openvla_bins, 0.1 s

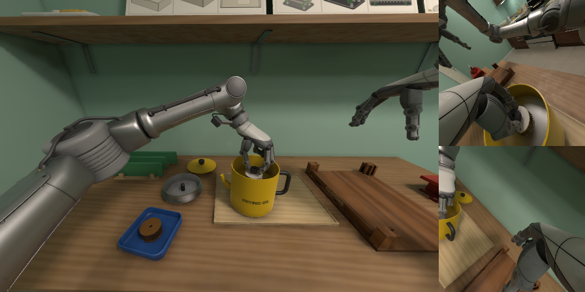R 433 -49 395, 0 91 41, -24 -40 89, 104, tips 9 -10 133, 25 112 135, 7 113 135, -11 113 131. L 115 70 473, 1 91 42, -92 -16 35, 20, tips 15 -31 134, 26 -67 135, 7 -67 135, -11 -46 60. Base. Head -14 24. Camera 410, 0 -91 -41

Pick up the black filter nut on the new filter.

128 128 128 128 128 128 255 128 128 128 128 128 128 128 128 128 128 128 128 128 128 127 128 148 138 16 128 134 130 129 126 129 128 126 129 128 128 128 128 128 128 128 128
